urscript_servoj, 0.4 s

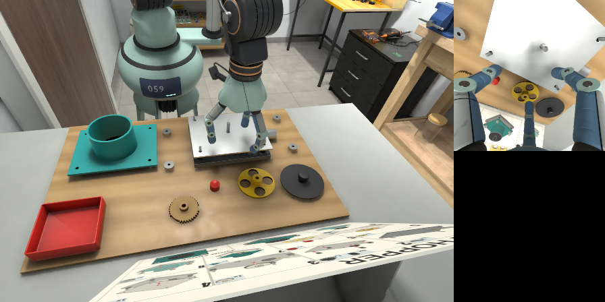R joints -22 31 89 -4 52 -69, 500 202 92, 1 0 -100, -5 100 0, 88, tips 0 -59 147, 43 25 147, -41 23 147. Torso joints 273. Base. Camera 915 94 470, -69 14 -71, 15 99 5
servoj([-0.3768, 0.5497, 1.5476, -0.0625, 0.9072, -1.2072])
rq_move(97)
set_thumb([0.000, -0.059, 0.147])
set_index([0.043, 0.025, 0.147])
set_middle([-0.041, 0.023, 0.147])
set_torso([0.273])
set_base([0.000, 0.000, 0.0000])

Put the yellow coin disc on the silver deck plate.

servoj([-0.3785, 0.6105, 1.4329, -0.0604, 0.9593, -1.2092])
rq_move(159)
set_thumb([0.000, -0.043, 0.147])
set_index([0.026, 0.015, 0.147])
set_middle([-0.024, 0.014, 0.147])
